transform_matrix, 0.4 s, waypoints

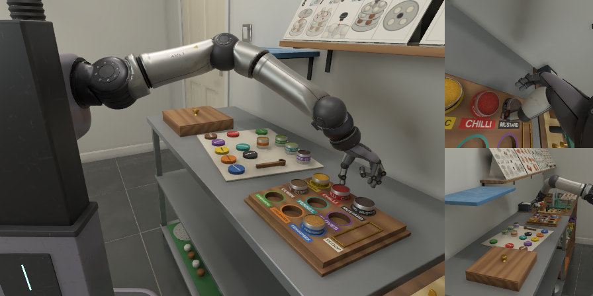R -13 -751 81, 0 -1 -100, -2 -100 1, 57, tips 12 4 104, 20 73 105, 5 74 106, -8 34 55. Base. Camera -619 -427 416, 92 1 -38, 1 -100 0
matrix: 1.000 -0.019 0.004 -0.013 -0.019 -1.000 -0.006 -0.751 0.004 0.006 -1.000 0.081; gripper: 0.057; thumb: 0.012 0.004 0.104; index: 0.020 0.073 0.105; middle: 0.005 0.074 0.106; ring: -0.008 0.034 0.055
base: 0.000 0.000 0.000

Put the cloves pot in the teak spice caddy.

matrix: 0.982 0.186 0.001 0.163 0.186 -0.982 -0.001 -0.714 0.001 0.001 -1.000 0.082; index: 0.020 0.074 0.105
